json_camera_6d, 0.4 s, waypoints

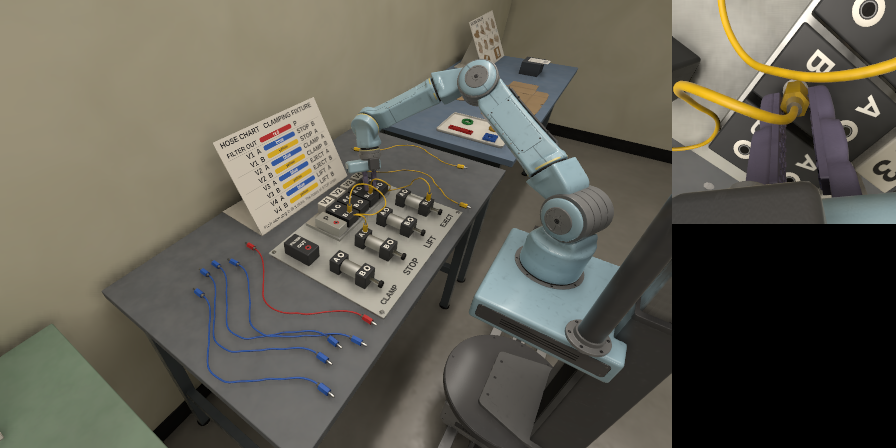R 117 -123 1188, 11 94 33, -97 17 -18, 14. Base. Camera 747, -1 -76 -64
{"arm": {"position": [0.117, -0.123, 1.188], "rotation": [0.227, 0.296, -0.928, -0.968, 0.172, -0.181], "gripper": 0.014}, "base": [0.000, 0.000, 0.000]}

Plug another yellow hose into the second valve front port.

{"arm": {"position": [0.118, -0.123, 1.189], "rotation": [0.220, 0.302, -0.928, -0.970, 0.166, -0.176], "gripper": 0.026}, "base": [0.000, 0.001, 0.000]}
